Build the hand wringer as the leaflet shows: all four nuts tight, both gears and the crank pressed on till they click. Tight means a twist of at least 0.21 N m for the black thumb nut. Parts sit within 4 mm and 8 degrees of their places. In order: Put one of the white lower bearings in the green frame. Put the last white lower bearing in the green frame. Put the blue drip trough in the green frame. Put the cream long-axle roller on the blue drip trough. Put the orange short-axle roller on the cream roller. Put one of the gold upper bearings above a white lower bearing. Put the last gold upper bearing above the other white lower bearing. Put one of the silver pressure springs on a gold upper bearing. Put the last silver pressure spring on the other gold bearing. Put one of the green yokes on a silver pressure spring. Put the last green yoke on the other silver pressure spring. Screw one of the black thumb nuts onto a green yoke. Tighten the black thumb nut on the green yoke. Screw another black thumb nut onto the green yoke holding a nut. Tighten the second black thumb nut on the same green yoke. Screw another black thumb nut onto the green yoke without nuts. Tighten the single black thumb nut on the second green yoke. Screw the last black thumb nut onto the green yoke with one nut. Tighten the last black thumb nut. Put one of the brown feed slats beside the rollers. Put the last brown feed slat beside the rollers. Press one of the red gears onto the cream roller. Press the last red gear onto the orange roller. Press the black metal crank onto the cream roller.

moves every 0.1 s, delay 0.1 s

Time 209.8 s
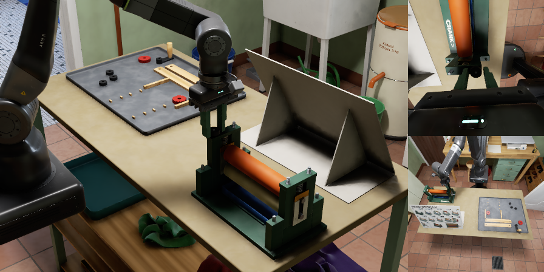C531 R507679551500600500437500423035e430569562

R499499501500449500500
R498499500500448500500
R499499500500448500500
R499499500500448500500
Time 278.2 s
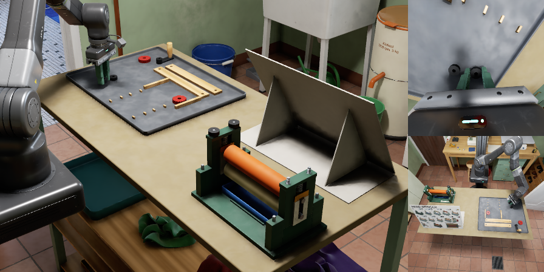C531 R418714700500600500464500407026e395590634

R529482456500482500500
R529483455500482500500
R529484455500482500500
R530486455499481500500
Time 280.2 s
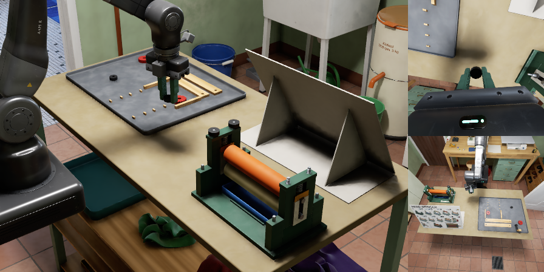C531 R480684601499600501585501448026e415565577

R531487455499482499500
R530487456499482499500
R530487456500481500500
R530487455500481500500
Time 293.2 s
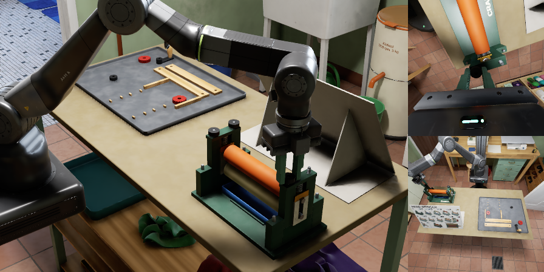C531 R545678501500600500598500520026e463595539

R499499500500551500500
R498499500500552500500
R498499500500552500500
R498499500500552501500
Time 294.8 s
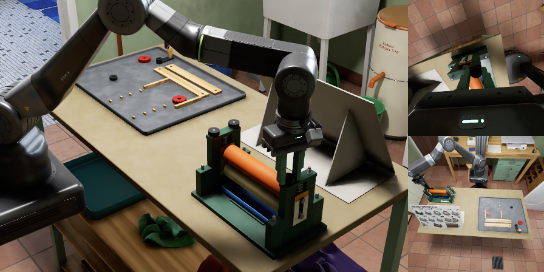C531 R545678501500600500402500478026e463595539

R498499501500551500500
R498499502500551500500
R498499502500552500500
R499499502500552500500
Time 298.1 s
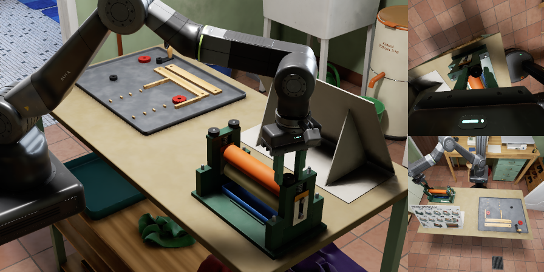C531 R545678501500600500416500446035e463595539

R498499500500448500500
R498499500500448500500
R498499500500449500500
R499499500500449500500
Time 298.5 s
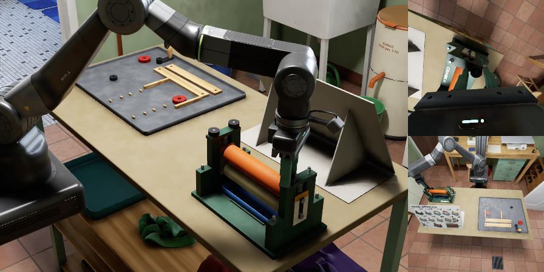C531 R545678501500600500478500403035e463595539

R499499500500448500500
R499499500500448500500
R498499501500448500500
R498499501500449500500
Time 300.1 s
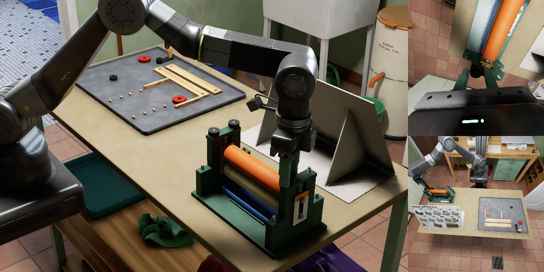C531 R545678501500600500545500589035e463595539

R499499500500500500465
hold
hold
hold
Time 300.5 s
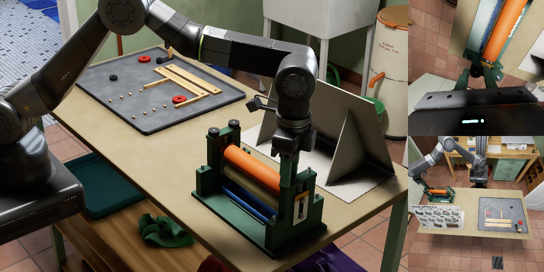C531 R545678501500600500545500590027e463595539

R498499501500504500500
R498499501500522500500
R498499501500541500500
R498499501500550500500
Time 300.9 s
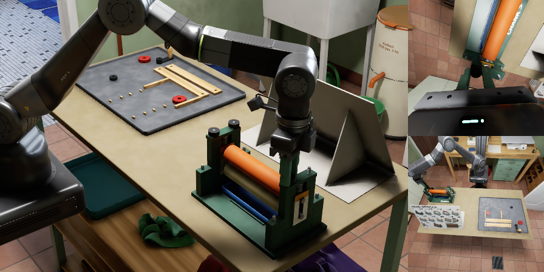C531 R545678501500600500563500577026e463595539

R498499501500552500500
R498499501500552500500
R498499501500552500500
R498499501500552500500
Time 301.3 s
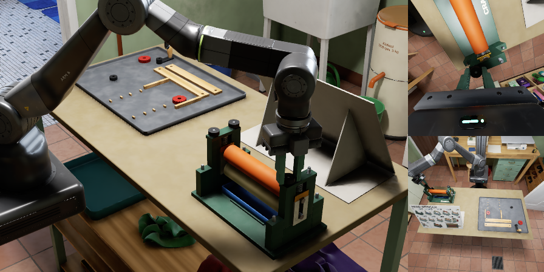C531 R545678501500600500599500511026e463595539

R498499501500552500500
R498499501500552500500
R498499501500551500500
R498499501500551500500
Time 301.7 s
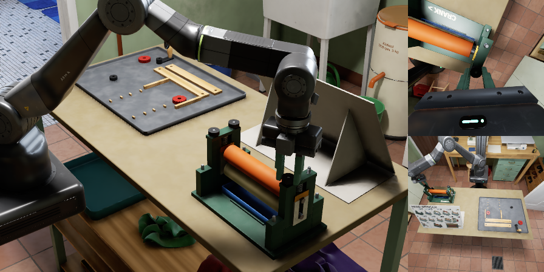C531 R545678501500600500578500438026e463595539

R498499501500552501500
R498499501500552501500
R498499501500552500500
R498499501500552500500
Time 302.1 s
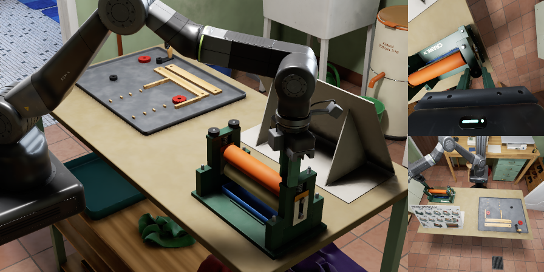C531 R545678501500600500512500401026e463595539

R498499501500552500500
R498499501500552500500
R498499501500551500500
R498499501500551500500
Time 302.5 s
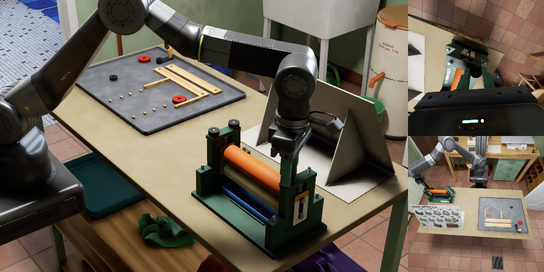C531 R545678501500600500438500421026e463595539

R498499501500552500500
R498499501500552500500
R498499501500552500500
R498499501500552500500
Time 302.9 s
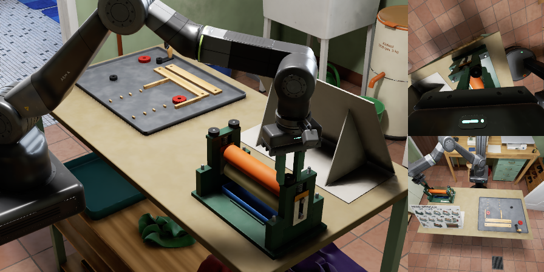C531 R545678501500600500401500487026e463595539

R498499501500551500500
R498499501500551500500
R498499501500552500500
R498499501500552500500
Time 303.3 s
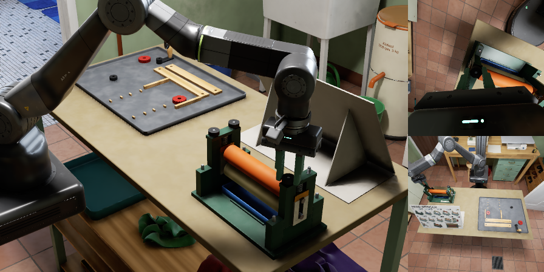C531 R545678501500600500420500560026e463595539

R498499501500552500500
R498499501500552500500
R498499501500548500500
R498499501500530500500
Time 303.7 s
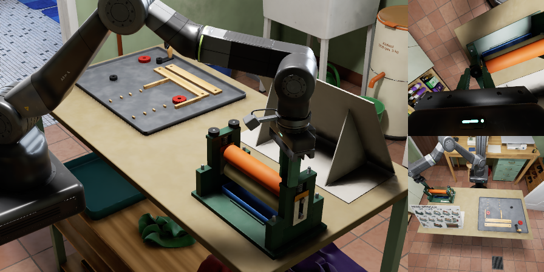C531 R545678501500600500486500599026e463595539

hold
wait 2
R498499501500500500510
R498499501500500500508
hold
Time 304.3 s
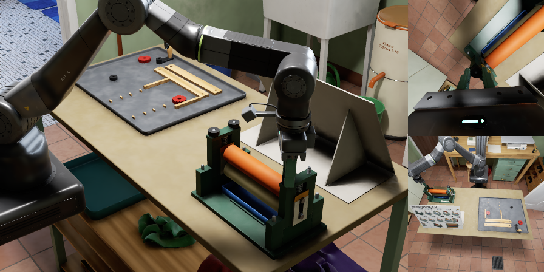C531 R545678501500600500504500600026e463595539

hold
hold
R499499500
R499499500500488500500
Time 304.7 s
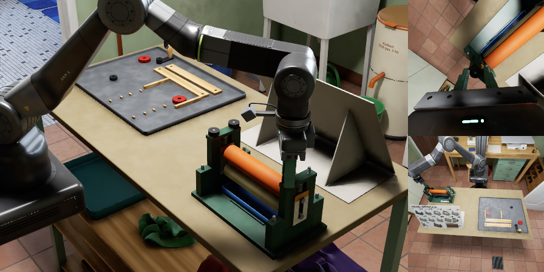C531 R545678501500600500504500600034e463595539

R499499500500467500500
R499499500500453500500
R498499500500449500500
R498499500500448500500
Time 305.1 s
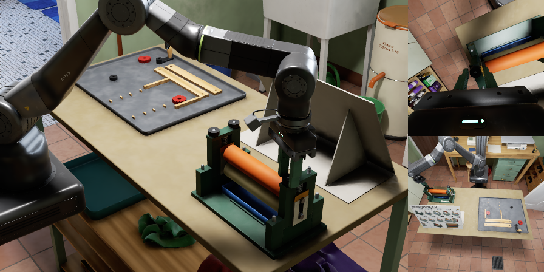C531 R545679501500600500445500584034e463595539

R498499500501448500500
R499499500501449500500
R499499500500449500500
R499499500500448499500
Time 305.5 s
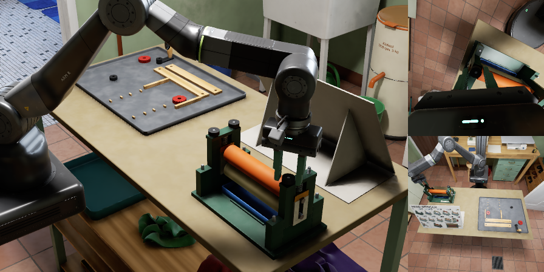C531 R545679501500600500402500521034e464596539

R498499501500448499500
R498498500500449500500
R499498500500449500500
R499499500500448500500
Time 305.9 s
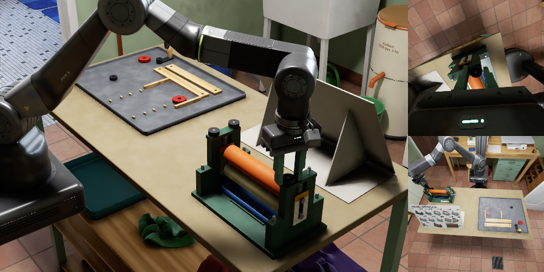C531 R545678501500600500415500447034e463595539

R498499500500448500500
R498499501500449500500
R498499501500449500500
R499499500500448500500
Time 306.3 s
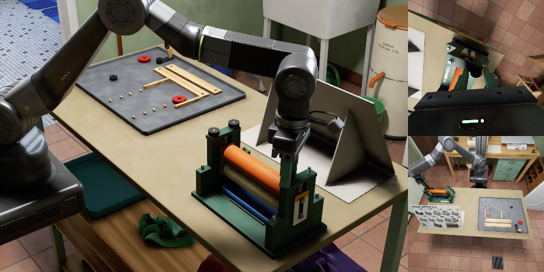C531 R545678501500600500477500403034e463595539

R499499500500448500500
R498499500500449500500
R498499500500449499500
R499499500500448499500
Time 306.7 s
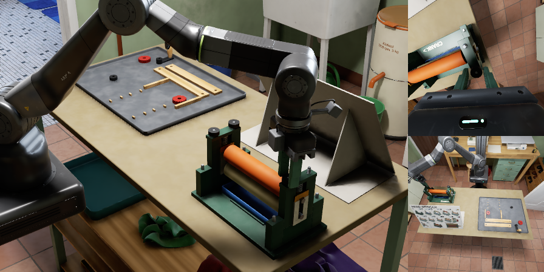C531 R545678501500600500552500415034e463595539

R499499500500448500500
R499499501500448500500
R498499501500449500500
R498499500500449500500
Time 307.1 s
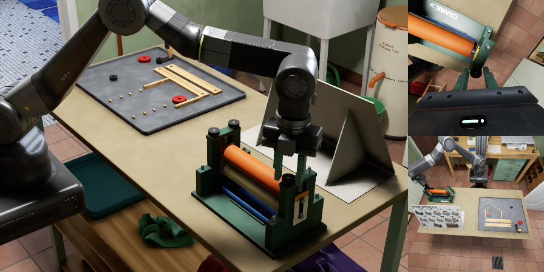C531 R545679501500600500597500476034e463595539

R498499500500448500500
R499499500500448500500
R499499500500449499500
R499499500501449499500
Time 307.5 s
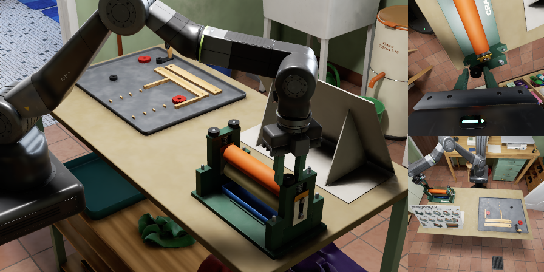C531 R545679501500600500586500552034e463595539

R498498500500448500500
R498499500500460500500
R498499501500481500500
hold
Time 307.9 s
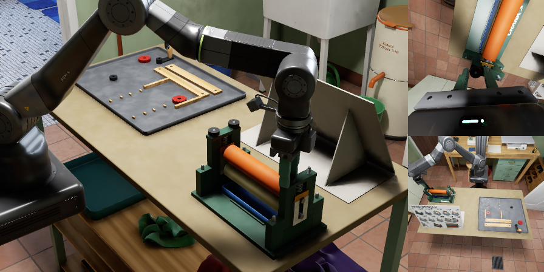C531 R545679501500600500545500589034e463595539

hold
R499499500500500500465
hold
hold
hold
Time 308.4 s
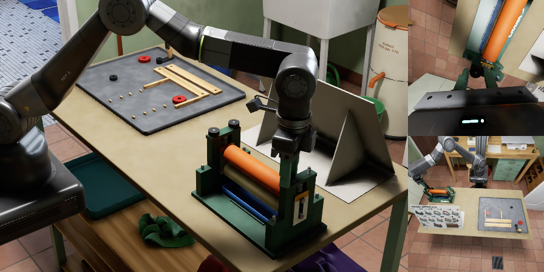C531 R545679501499600500545500589034e464596539

hold
hold
R499499501500512499500
R499499501500533499500
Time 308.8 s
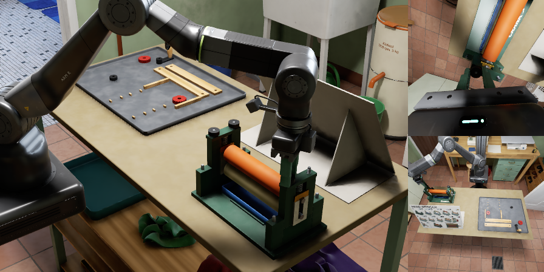C531 R545679501500600500551500586027e463595539

R499499501500547500500
R499499501500551500500
R499499501500551500500
R498499501500551500500
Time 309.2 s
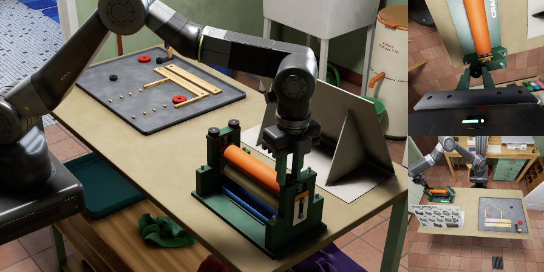C531 R545679501500600500596500529027e463595539

R498499501500552500500
R498499501500552500500
R498499501500552500500
R498499501500551500500
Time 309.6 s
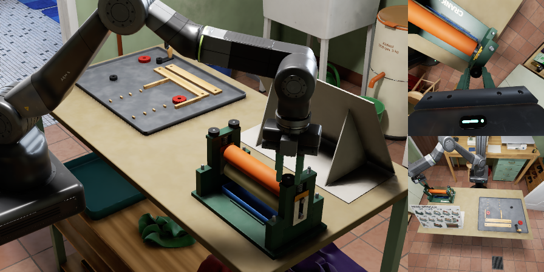C531 R545679501500600500589500453027e463595539

R498499501500551500500
R498499501500552500500
R498499501500552500500
R498499501500552500500
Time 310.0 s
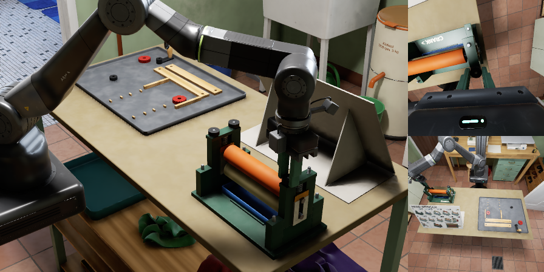C531 R545679501500600500521500402027e463595539

R498499501500552500500
R498499501500551500500
R498499501500551500500
R498499501500552500500
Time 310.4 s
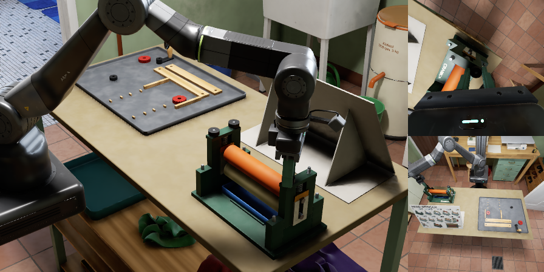C531 R545679501500600500455500411027e463595539

R498499501500552500500
R498499501500552500500
R498499501500551500500
R498499501501551500500
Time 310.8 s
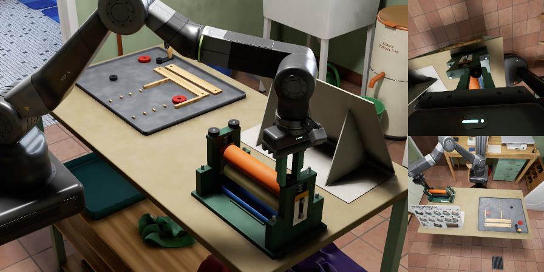C531 R545679501500600500405500468027e463595539

R498499501501552500500
R498499501500552500500
R498499501500552500500
R498499501500552500500
